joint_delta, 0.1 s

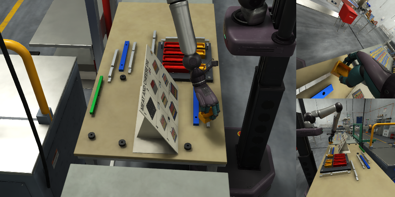R joints -8 71 37 117 13 6 -116, 214 309 969, 0 0 -100, -61 79 0, 40, tips 15 20 124, 24 75 125, 7 75 125, -10 42 56, -22 42 51. Torso joints 935. Base. Camera 342 1354 2058, 9 -71 -70, -100 -9 -3

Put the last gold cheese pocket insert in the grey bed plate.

R510470462500469603415485t503528492i498485497m499486496r500500500l500500500 T498 B500500500
